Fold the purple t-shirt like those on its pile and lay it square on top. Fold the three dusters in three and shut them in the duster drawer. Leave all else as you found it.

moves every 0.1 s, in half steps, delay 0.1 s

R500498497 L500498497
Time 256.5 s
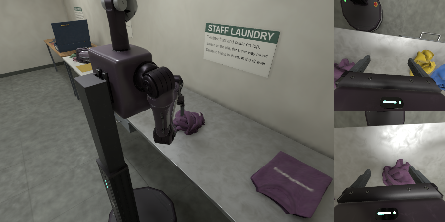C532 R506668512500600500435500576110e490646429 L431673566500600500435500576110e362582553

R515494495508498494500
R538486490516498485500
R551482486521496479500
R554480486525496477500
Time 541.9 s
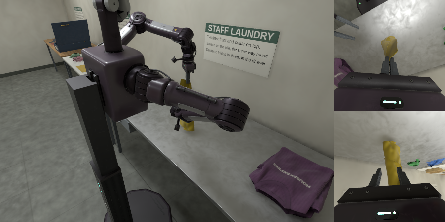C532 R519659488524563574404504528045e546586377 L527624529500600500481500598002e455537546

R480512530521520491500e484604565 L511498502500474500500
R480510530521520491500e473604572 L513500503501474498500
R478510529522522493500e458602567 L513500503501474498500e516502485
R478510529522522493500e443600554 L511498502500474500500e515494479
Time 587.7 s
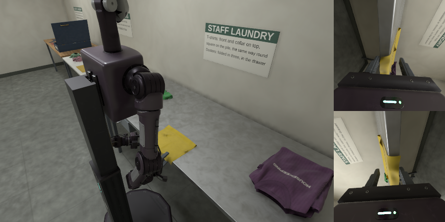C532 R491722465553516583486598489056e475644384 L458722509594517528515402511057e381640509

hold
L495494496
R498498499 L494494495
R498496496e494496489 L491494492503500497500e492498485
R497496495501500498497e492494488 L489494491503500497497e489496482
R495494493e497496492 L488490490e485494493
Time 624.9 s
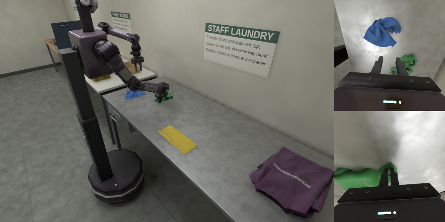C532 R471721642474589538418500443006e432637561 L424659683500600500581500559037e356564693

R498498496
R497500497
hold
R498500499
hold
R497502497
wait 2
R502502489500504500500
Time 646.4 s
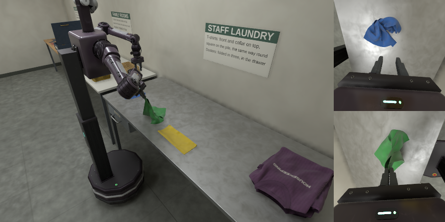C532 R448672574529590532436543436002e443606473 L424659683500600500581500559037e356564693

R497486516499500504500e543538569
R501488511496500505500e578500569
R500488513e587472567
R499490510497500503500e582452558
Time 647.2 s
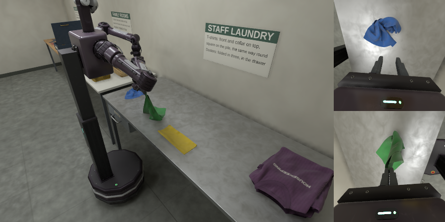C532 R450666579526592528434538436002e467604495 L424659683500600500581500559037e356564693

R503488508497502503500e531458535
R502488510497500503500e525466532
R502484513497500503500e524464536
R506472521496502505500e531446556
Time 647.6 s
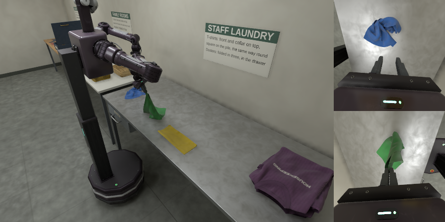C532 R451664581524593526432536436002e474595502 L424659683500600500581500559037e356564693

R508462531492504506500e535436570
R510456538491504508500e528430569
R512450542491504508500e522428561
R510446543491504508500e513432559
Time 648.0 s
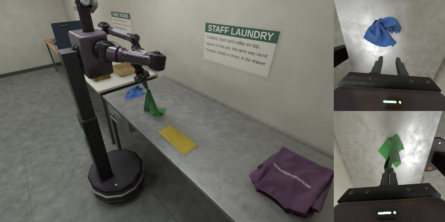C532 R453657587521595521429530436002e481582515 L425659683500600500581500559037e356564693

R509444545491504511500e508432552 Le504498498
R511446546491504511500e501430548
R512446544491504511500e494434547
R513442546491504511500e489428543
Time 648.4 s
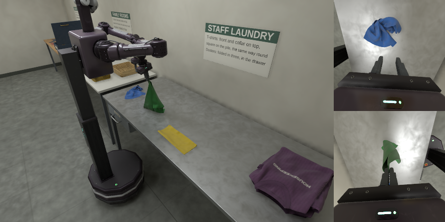C532 R456645597514598514425520436002e483566527 L424660683499600500581500559037e356564693

R512446544491504511500e483428544
R512446544492504509500e479430543
R512446544492504509500e475436544
R512444544492504509500e468436546
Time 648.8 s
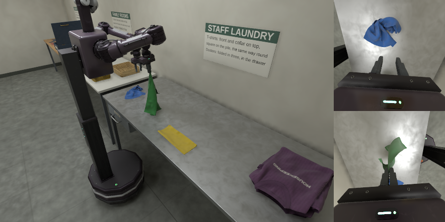C532 R459633608507600507422509438002e480550536 L424659683500600500581500559037e356564693

R512444544492504509500e461436551
R508456533493504508500e468452541
R504480514e483478523
R500496500e496498507
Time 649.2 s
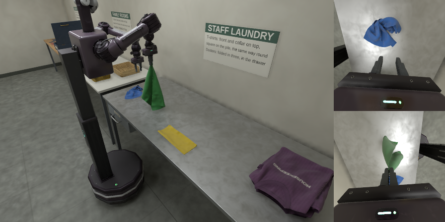C532 R462622618500600500420500440002e472536545 L424659683500600500581500559037e356564693

hold
hold
hold
hold
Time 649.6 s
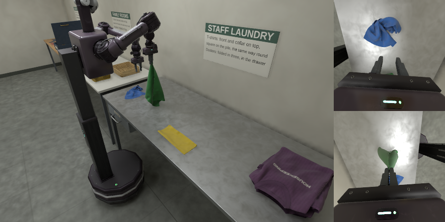C532 R462622618500600500420500440002e472537545 L424659683500600500581500559037e356564693

R500500494
hold
hold
hold
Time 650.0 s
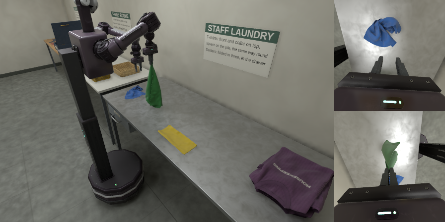C532 R462622618500600500420500440002e473537545 L424659683500600500581500559037e356564693

hold
B498494500
B493482500
R501498493500500500500 B488468500
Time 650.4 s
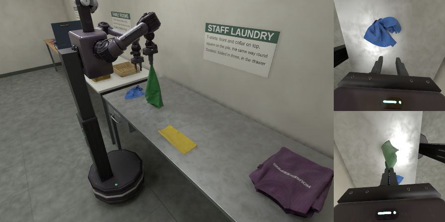C532 R462622617500600500420500440002e473537544 L424660683500600500581500559037e356564692

B484457499
B481449499
B479445499
B479444500
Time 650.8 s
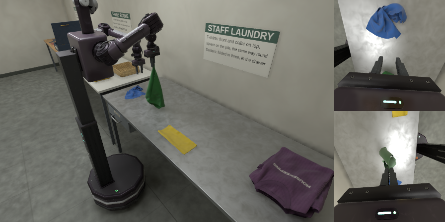C532 R468622599500600500420500440002e478537525 L430659664500600500581500559037e362564675

R495500506 B481448500
B483455500
B486465499
B491477499
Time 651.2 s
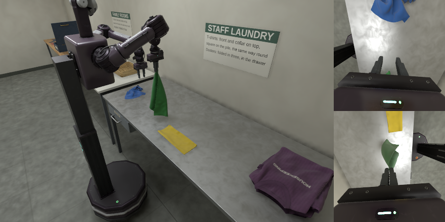C532 R475622572500600500420500440002e485537499 L438659638499600501581500559037e370564647

B496490500
hold
hold
hold
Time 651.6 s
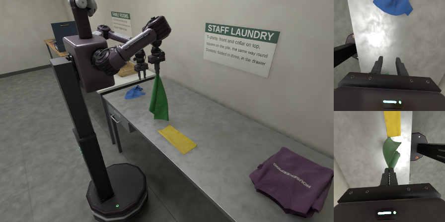C532 R476622568500600500420500440002e486537497 L439659634500600500581500558037e370564645

hold
hold
hold
hold
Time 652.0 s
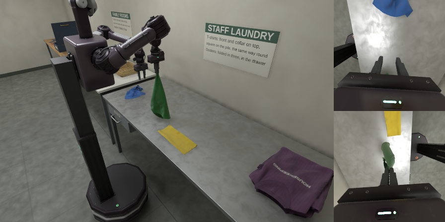C532 R476622569500600500420500440002e486537496 L438659635500600500581500559037e370564645

hold
hold
hold
hold
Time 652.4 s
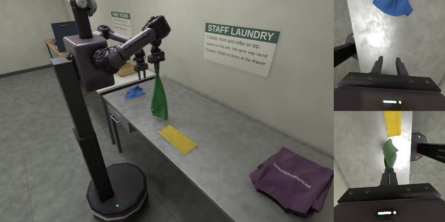C532 R476622569500600500420500440002e486537496 L439659634500600500581500559037e370564645

hold
hold
hold
L500498497
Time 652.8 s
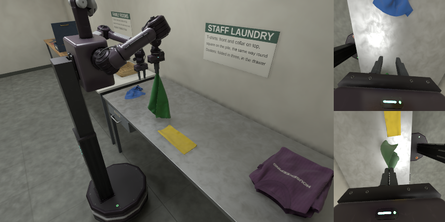C532 R476622569500600500420500440002e486537496 L438659634500600500581500559037e370564645

hold
hold
hold
hold
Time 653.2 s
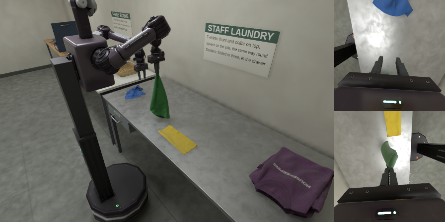C532 R476622569500600500420500440002e486537496 L439659634500600500581500559037e370564645

hold
hold
hold
hold
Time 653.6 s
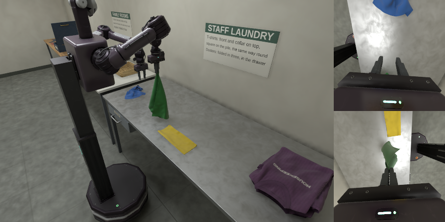C532 R476622569500600500420500440002e486537496 L438659634500600500581500559037e370564645

hold
hold
hold
hold
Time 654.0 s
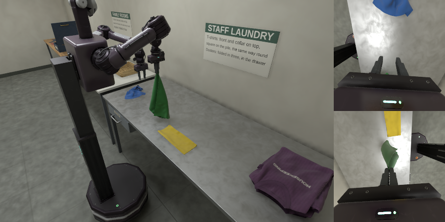C532 R476622569500600500420500440002e486537496 L439659634500600500581500559037e370564645

hold
hold
hold
hold
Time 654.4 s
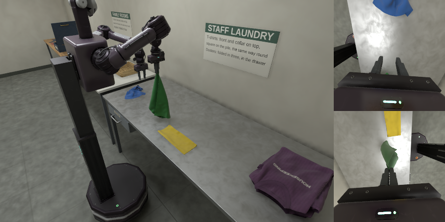C532 R476622569500600500420500440002e486537496 L438659634500600500581500559037e370564645

hold
hold
hold
hold
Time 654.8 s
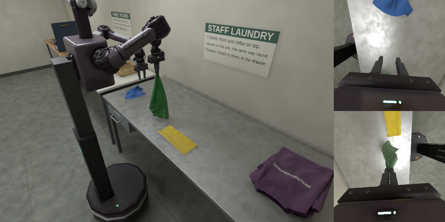C532 R476622569500600500420500440002e486537496 L438659634500600500581500559037e370564645

hold
hold
hold
hold
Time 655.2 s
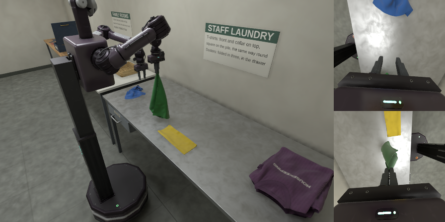C532 R476622569500600500420500440002e486537496 L439659634500600500581500559037e370564645

hold
hold
hold
hold
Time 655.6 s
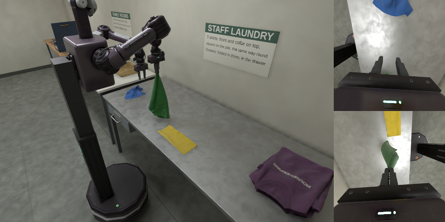C532 R476622569500600500420500440002e486537496 L438659634500600500581500559037e370564645

hold
hold
hold
hold
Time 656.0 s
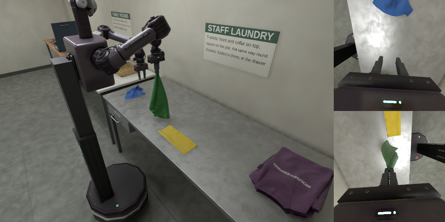C532 R476622569500600500420500440002e486537496 L439659634500600500581500559037e370564645

hold
hold
hold
hold
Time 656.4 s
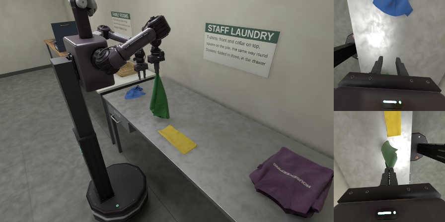C532 R476622569500600500420500440002e486537496 L439659634500600500581500559037e370564645

hold
hold
hold
hold
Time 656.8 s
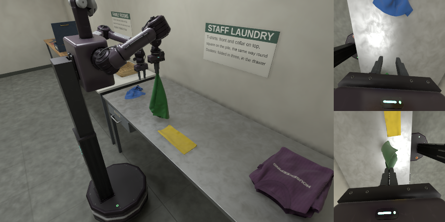C532 R476622569500600500420500440002e486537496 L438659634500600500581500559037e370564645

hold
hold
hold
hold
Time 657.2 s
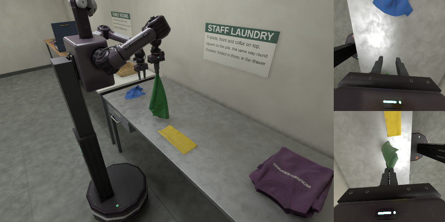C532 R476622569500600500420500440002e486537496 L438659634500600500581500559037e370564645

hold
hold
hold
hold
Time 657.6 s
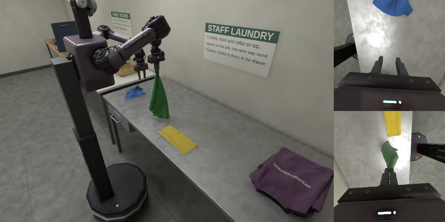C532 R476622569500600500420500440002e486537496 L439659634500600500581500559037e370564645

hold
hold
hold
hold
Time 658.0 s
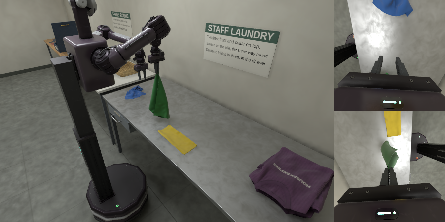C532 R476622569500600500420500440002e486537496 L439659634500600500581500559037e370564645

hold
hold
hold
hold
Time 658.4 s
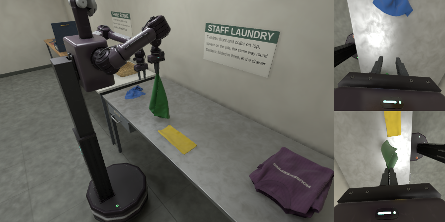C532 R476622569500600500420500440002e486537496 L438659634500600500581500559037e370564645

hold
hold
hold
hold
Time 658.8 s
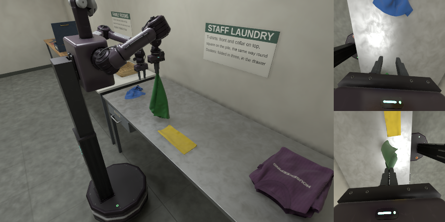C532 R476622569500600500420500440002e486537496 L439659634500600500581500559037e370564645

hold
hold
hold
hold
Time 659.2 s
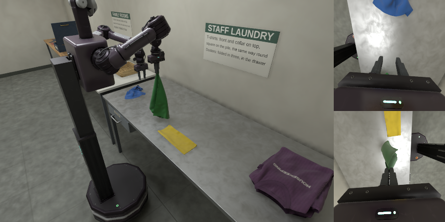C532 R476622569500600500420500440002e486537496 L438659634500600500581500559037e370564645

R500498497500490500500e493490505 L498502487495496493500
R501498498500478500500e486478507 L497506476489494488500
R499498502500474500500 L495510472488492487500
R500498503500474500500 L496510470486492485500
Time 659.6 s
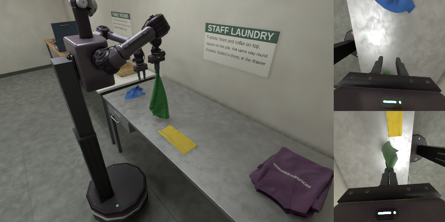C532 R477622569500600500425500434002e485534496 L438660632504600496580499560037e367565646

R503500500500474500500 L496510470485492487500
R504498501500476500500 L498508472485492487500
R504498501500476500500 L498508472488492487500
R503498500501474498500 L498508472488492487500
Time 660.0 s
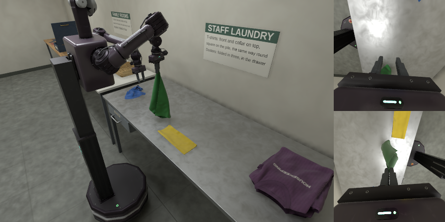C532 R477622570500600499439499421002e484533497 L438663626514598486576498565037e359569647

R501498498501474498500e493492505 L496508470486494485500
R501498498500476500500 L496506470486494485500
R502500501500476500500 L497506473486492485500
R502500501502474501500 L498508472486492485500
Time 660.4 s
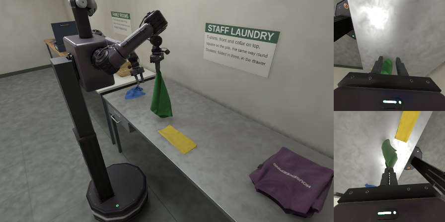C532 R478622570500600500455500411002e483531498 L437665620525594477572498570037e351572647

R503500500502474501500 L498508472486492488500
R504498498500476500500 L498508472486492488500
R503498500500476500500 L498506472486492485500
R502498501500474500500 L495506472486492485500
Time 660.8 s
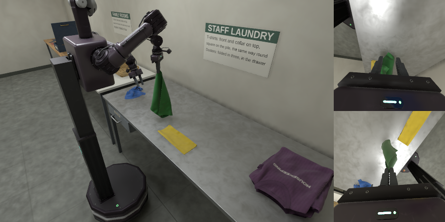C532 R479622571500600500473500404002e482531498 L437667615535588469567499574037e344575646

R502498501501474498500 L497506473488492487500
R503498500501474498500 L499508473488492487500
R504500498500474500500 L504510471489492485500
R503500500500476500500 L506512471490492484500
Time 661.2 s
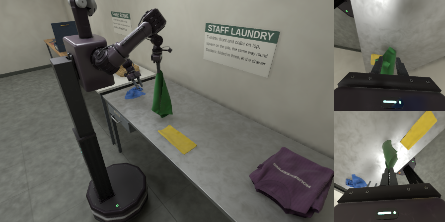C532 R479622572500600500493500400002e481530499 L436669610546581463562500578037e337578645

R503498500500476500500 L509514471490492484500
R500498500500476500500 L509514471492492482500
R500500500500474500500 L508512472492492482500
R501500498500474500500 L508512472490492484500
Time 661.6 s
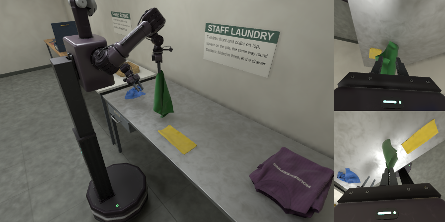C532 R480622573500600500512500401002e480529500 L438672604558571461557499582037e335581644

R503498500500474500500 L509512471490492484500
R503498500500476500500 L509512471492492482500
R503498500500476500500 L508512472492490482500
R500498500501474498500 L508514472492490482500
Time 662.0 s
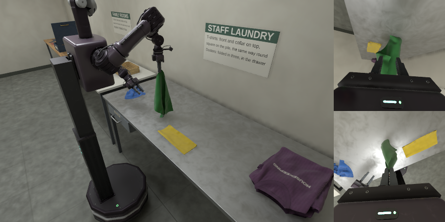C532 R480622574500600499531499405002e479528501 L440675598569561460552498585037e335586643

R500498500503474500500 L508514472490492484500e518526500
R501500498502476501500 L508512472490492484500e523530498
R503500500500476500500 L509510474492492482500e521532497
R503498500500474500500 L508512472492492482500
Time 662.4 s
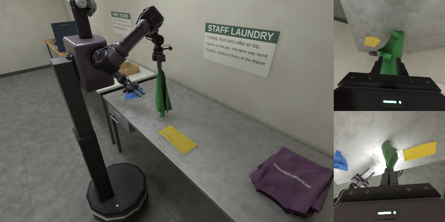C532 R481622574500600500549500413002e479528501 L442678593578548460546498589037e337592642

R500498500500474500500 L508512472490490484500
R500498500500474500500 L508512472490490484500
R501498498500476500500 L508512472493492483500
R501500498500478500500 L507512474493492483500
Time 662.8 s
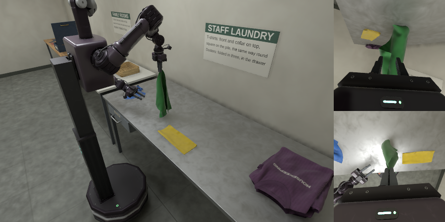C532 R481622575500600500565500424002e477527502 L444681587586535463540500592037e341600640

R501504498500486500500 L509508481
R500508497 L511504491
R500510497 L511500496
R500510497 L511502494500500500500
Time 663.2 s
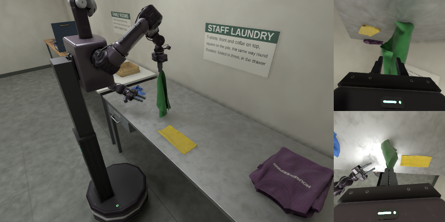C532 R481623575500600500573500431002e477527503 L446683584589528465537500593037e344607638

R500510497 L511502494
R498510496 L508502494
R498510496 L508502494
R498510496 L508502494
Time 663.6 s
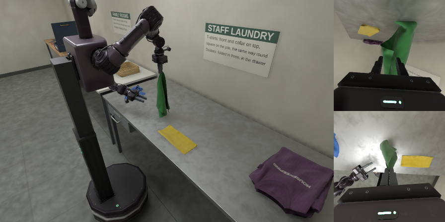C532 R481626576500600500573500431002e478528504 L448684583589528465537500593037e346608637

L505500494
hold
hold
hold
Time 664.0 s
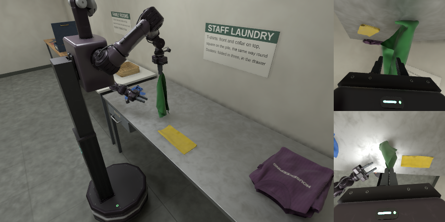C532 R481627575500600500572500431002e478529504 L449684582589528465537500593037e347609637

hold
hold
R501498496 L501500498
hold
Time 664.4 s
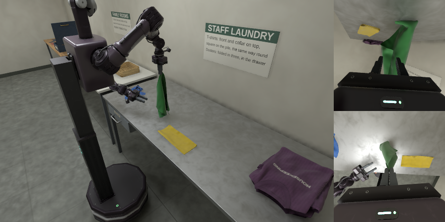C532 R481627575500600500572500431002e478529504 L449684582589528465537500593037e347609637

hold
hold
hold
hold
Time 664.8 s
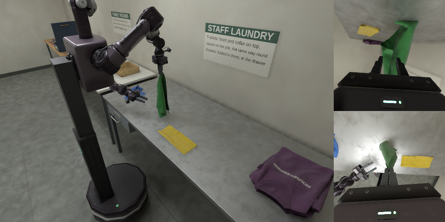C532 R482627575500600500572500431002e478528504 L449684582589528465537500593037e347609637

L500498497
hold
hold
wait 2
L511498499498512499497
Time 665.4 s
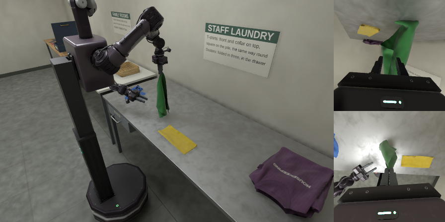C532 R482627575500600500572500431002e478528504 L449684582589528465537500593037e347609637

L523496501497526495497
L527496505497532495500
L527496505497532497500
L526494504498530496500
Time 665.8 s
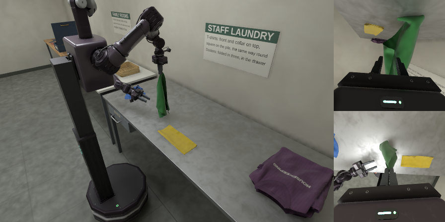C532 R482627575500600500572500431002e478529504 L454684583582524448553501585033e351608638

L524494502497530495497
L523496504497532495500e555498497
L523496507498532496497
L525496505498530496500
